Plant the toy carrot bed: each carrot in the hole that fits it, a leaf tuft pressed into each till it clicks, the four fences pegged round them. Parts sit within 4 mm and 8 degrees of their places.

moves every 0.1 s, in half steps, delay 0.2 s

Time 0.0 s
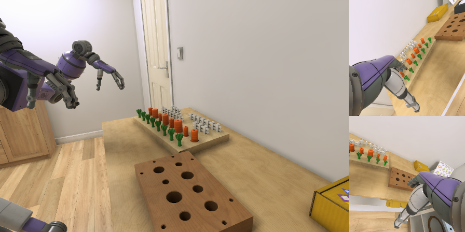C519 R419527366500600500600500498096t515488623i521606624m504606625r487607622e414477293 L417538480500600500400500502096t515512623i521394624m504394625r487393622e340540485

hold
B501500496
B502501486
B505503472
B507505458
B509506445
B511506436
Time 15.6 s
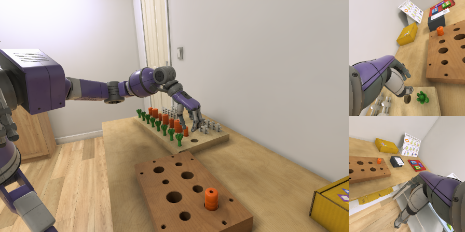C519 R422527322500600500584500445096t515488623i521606624m504606625r487607622e379477263 L511569417501600499414502551025t515473624i524433626m506433625r490460566e426542461

L495502570502488501500
L496502542
L499500518502498501500
hold
hold
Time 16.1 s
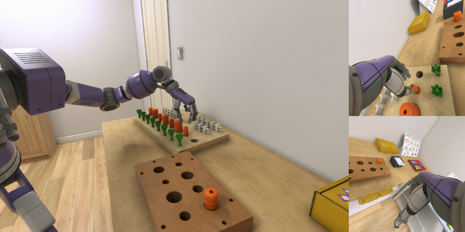C519 R422527322500600500584500445096t515488623i521606624m504606625r487607622e379477263 L509570439501600499408501540025t515473624i524433626m506432625r490460566e420549462

hold
hold
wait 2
L500514500
L502530501
L502540501
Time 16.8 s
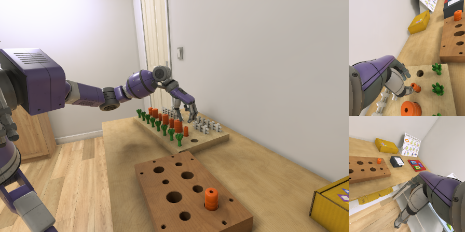C519 R422527322500600500584500445096t515488623i521606624m504606625r487607622e379477264 L509570439500600500408500540025t515473624i524433626m506432625r490460566e420548462

L502542501t500498500i500503500m500503500
L501538498t500495500i500506500m500505500
L500530500m500505500
L500518500t500496500i500506500m500505500
L500506500t500497500i500506500m500505500
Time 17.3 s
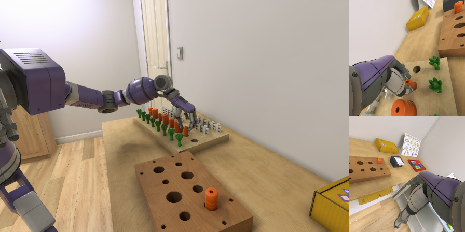C519 R422527322500600500584500445096t515488623i521606624m504606625r487607622e379477264 L509580439500600500408500540019t515470624i524437626m506436625r490460566e418552461

Lt500499499i500502499m500501499
Lt501493498i499503498m500502498r500500498
Lt501487496i499504498m500504498r500500497
hold
L500496500t501491498i499504499m500504499r500500497
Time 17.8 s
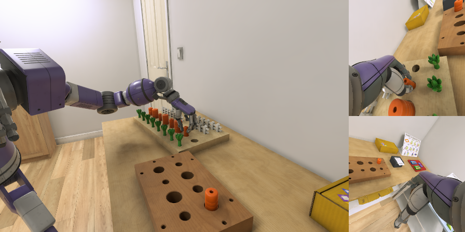C519 R422527322500600500584500445096t515488623i521606624m504606625r487607622e379477264 L509581439500600500408500540015t515469624i524440625m506439625r490460565e417552461

L500476500t500493498r500500497
L499452497
L498424487r500500497
L494408471
L490418435500504500500r500499497
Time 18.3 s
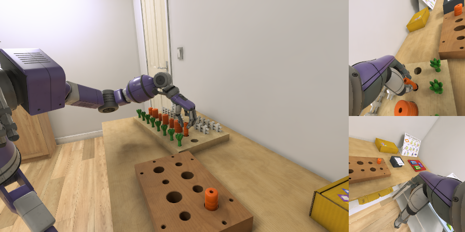C519 R422527322500600500584500445096t515488623i521606624m504606625r487607622e379477264 L509575439500600500408500540014t515468624i524440625m506438625r490460561e418551461

L484442399500508500500
L480474375502510501500e525462501
L478502370499510502500t501490497i499506498m500505497r500499498
L477516364499512502500t501489497m499506497
L480516368497510501500t501488497
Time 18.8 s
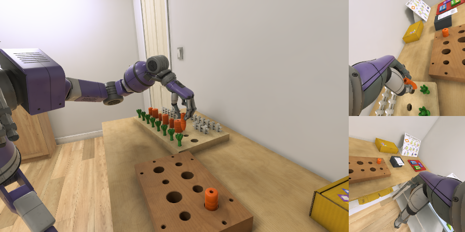C519 R422527322500600500584500445096t515488623i521606624m504606625r487607622e379477264 L505559416500600501411500545014t515468624i524440625m506438625r490459558e425542462

L480516378498510499500i499506498r500499499
L483514394498508499500m500506498
L487510422497506501500
L491508445497504501500
L496506472
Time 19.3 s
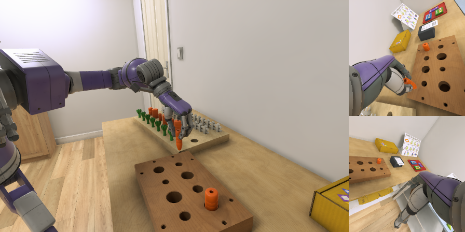C519 R422527322500600500584500445096t515488623i521606624m504606625r487607622e379477264 L500563387500600501415499552013t515467624i524440625m506439625r490457556e436525459

hold
hold
hold
hold
hold
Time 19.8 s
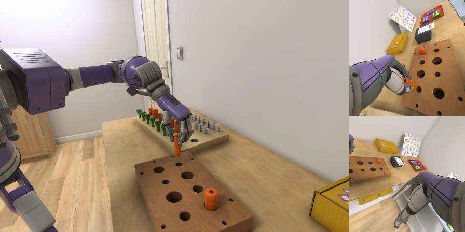C519 R422527322500600500584500445096t515488623i521606624m504606625r487607622e379477264 L499564379500600500415500553013t515467624i524440625m506439625r490457556e439517457

hold
L501516498501500498500
L502532497504500498500
L499542497
L498544499
L500544500t500488496
L500540500
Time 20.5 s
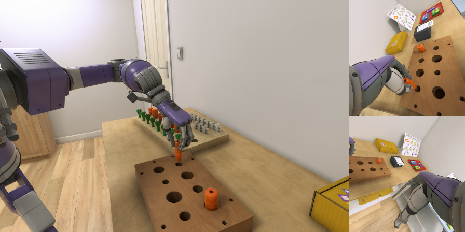C519 R422527322500600500584500445096t515488623i521606624m504606625r487607622e379477264 L499570379501600502415500553013t515467624i524440625m506439625r490457556e440516456

L500536500
L500532500
L500520500
hold
hold
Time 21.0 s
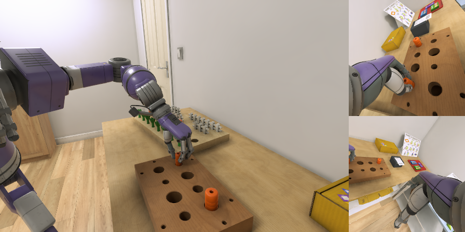C519 R422527322500600500584500445096t515488623i521606624m504606625r487607622e379477264 L499580379501600501415500553013t515467624i524440625m506438625r490457556e441515455

Lt500491497i499504498m500505498
Lt500497499i500502499m500502499
Lt500501500i500499500m500499500
Lt500501500i500499500
Lt500502500i500498500m500498500
Lt500502500i500497500m500497500
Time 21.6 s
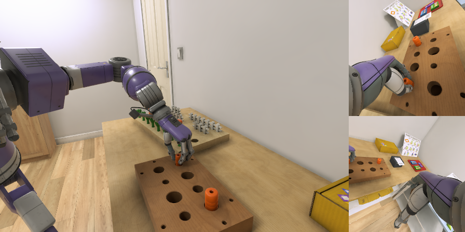C519 R422527322500600500584500445096t515488623i521606624m504606625r487607622e379477264 L499581379501600501416500553015t515469624i524440625m506438625r490457556e441515455

Lt500504500i500496500m500496500
Lt500502500i500496500r500501502
Lt500502500i500497500r500501505
Lr500501505
Lr500501505
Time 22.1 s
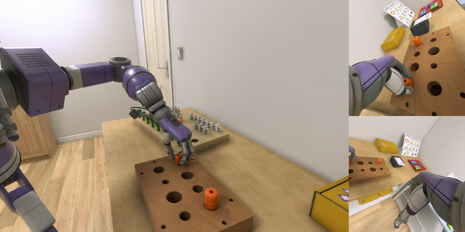C519 R422527322500600500584500445096t515488623i521606624m504606625r487607622e379477264 L499581379501600501416500553024t515472624i524435625m506433625r490458557e441515455

Li500499500r500501505
L500496500r500501505
L500478500
L501456503t500504500i500496500m500496500
L502434513501500498500t500510500i500491500m500491500
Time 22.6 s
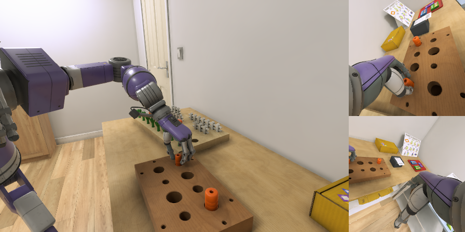C519 R422527322500600500584500445096t515488623i521606624m504606625r487607622e379477264 L499580379501600501415500553025t515473624i524433625m506433625r490459565e441515455

L502428532
L501456571500498500500e452594529
L502488609e435620526
L503508630501496503500e428612519
L501510637499496502500e430588511
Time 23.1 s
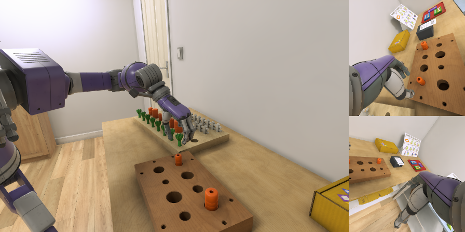C519 R422528322500600500584500445096t515488623i521606624m504606625r487607622e379477263 L500566389502600501415501553043t515482624i524424625m506424625r490460566e435527459

L502508635
L503508633502496501500
L503508633
L502508632502496501500
L503506619502496501500
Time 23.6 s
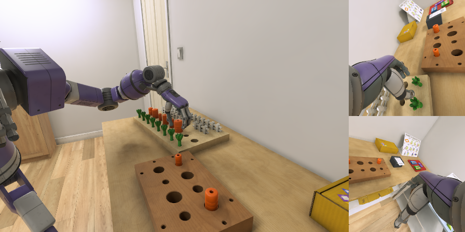C519 R422527322500600500584500445096t515488623i521606624m504606625r487607622e379477263 L500568424501600500414501550044t515483624i524424625m506424625r490460566e418549463

L504504598502496501500
L502504574
L501502552
L502500527
L502500508
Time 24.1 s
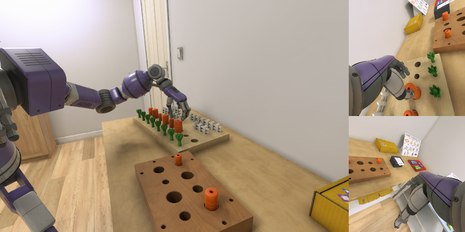C519 R422527322500600500584500445096t515488623i521606624m504606625r487607622e379477263 L500570450500600499413500548044t515483624i524424625m506424625r490460566e414551463

hold
hold
hold
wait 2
L500518500
L502536501t500497500i500502500m500503500
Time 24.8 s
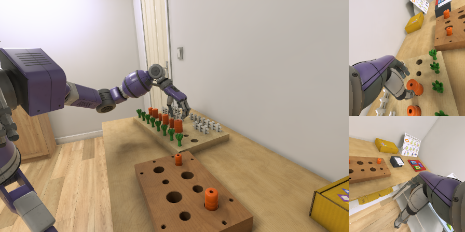C519 R422527322500600500584500445096t515488623i521606624m504606625r487607622e379477264 L501570453500600500412500548044t515483624i524424625m506424625r490460566e414550463

L502544501t500495500i500504500m500505500
L500538500i500504500
L500522500t500496500i500504500m500505500
Lt500497500i500504500m500505500
L500500500t500502500i500504500m501500500
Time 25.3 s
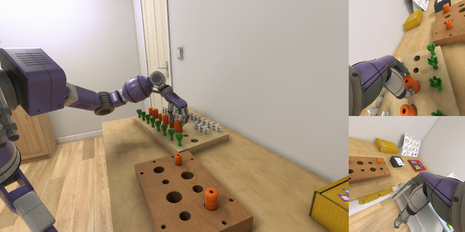C519 R422527322500600500584500445096t515488623i521606624m504606625r487607622e379477264 L501577453500600500412500548036t515479624i524427625m506428625r490460566e412553463

Lt500499500i499500500m500501499
Lt501492499i499501500m500503499r500500499
Lt501486498i499503499m500506498r500500497
L500496500t501490498m500505498
L500480500t501490498i500505499m500507498r500500497
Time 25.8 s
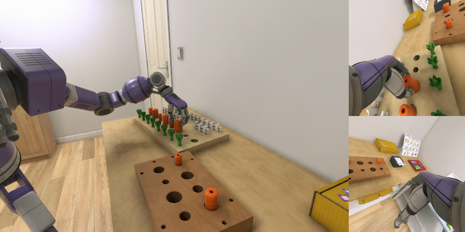C519 R422527322500600500584500445096t515488623i521606624m504606625r487607622e379477264 L501578453500600500412500548034t515478624i523429625m506430625r490459565e412554462

L499458497r500500497
L499432490t500490498
L498416476t500489498i499505499r500500497
L498420442t500487497i499506499m500507498r500499497
L497436409500504500500t500486497
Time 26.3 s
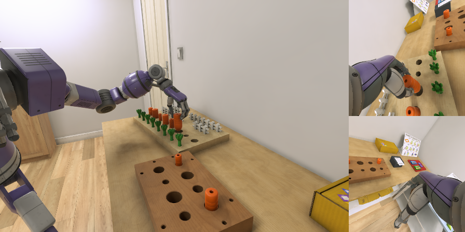C519 R422527322500600500584500445096t515488623i521606624m504606625r487607622e379477264 L501568451500600500412500548032t515478624i524430625m506430625r490459561e414551463

L497464386499506502500t501486497m500508498r500499498
L494486375499506502500r500499498e521476501
L494498372498506499500
L494500375498506499500
L495500370
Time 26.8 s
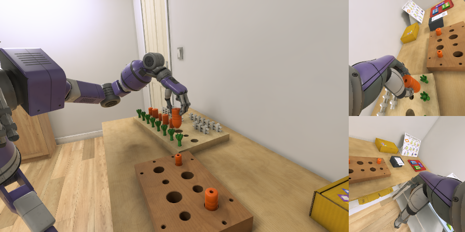C519 R422527322500600500584500445096t515488623i521606624m504606625r487607622e379477264 L499556424500600501414499551032t515477624i524430625m506430625r490458557e420544464

L496500369497504501500
L495500373497506501500
L495500370498506499500
L495500370498506499500
L495500370498506499500
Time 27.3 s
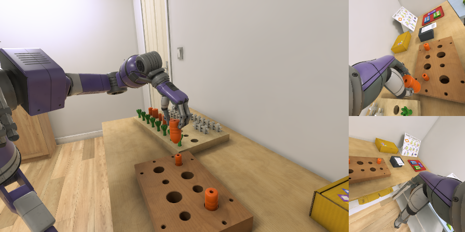C519 R422527322500600500584500445096t515488623i521606624m504606625r487607622e379477264 L498556390499600500417499555032t515477624i524430625m506431625r490458556e431530461

L494500375498506499500e563386424
L496500376e562404406
L498500389497504501500e551434412
L497498405e540452419
L499500429498504499500e526466438
